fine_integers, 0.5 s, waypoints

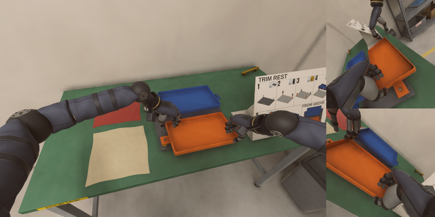R 505 -261 103, 0 0 -100, 96 29 0, 30, tips 15 24 125, 21 69 125, 4 69 126, -12 70 122, -27 72 109. L 544 -1 102, 1 0 -100, -28 96 -1, 30, tips 15 -24 124, 21 -69 125, 4 -69 125, -12 -70 121, -28 -71 109. Base. Head 3 45. Camera 131 4 616, 71 4 -71, 5 -100 0
50534,-26103,10271,-18761,-25179,-37,3006,1516,2406,12458,2104,6902,12550,395,6921,12570,-1230,6953,12174,-2709,7210,10904,54404,-87,10197,-4448,31026,-64,3041,1543,-2397,12449,2079,-6940,12521,369,-6936,12525,-1241,-6951,12128,-2757,-7138,10943,0,0,0,529,7845

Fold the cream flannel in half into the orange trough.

50527,-26081,12483,-18737,-25205,-5,2971,1513,2416,12458,2099,6864,12548,308,7003,12572,-1228,6970,12178,-2718,7224,10905,54340,-119,12475,-4437,31052,-44,2980,1540,-2409,12450,2173,-6902,12520,371,-6970,12537,-1238,-6957,12125,-2760,-7154,10944,-16,0,0,534,7845
